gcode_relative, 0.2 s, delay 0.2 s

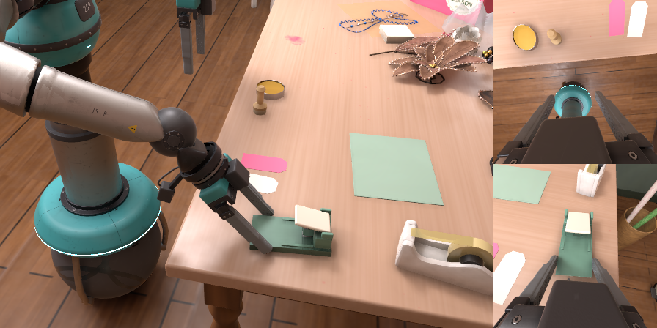R 542 -375 18, 62 7 -78, 11 -99 0, 68. L 335 -53 139, 0 0 -100, 0 -100 0, 80. Camera 594 -892 581, -13 76 -64, 98 19 3

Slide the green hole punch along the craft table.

T1 G91 G1 X-27.7 Y13.0 Z0.1 A0.1 B-0.5 C-3.8 S61.7
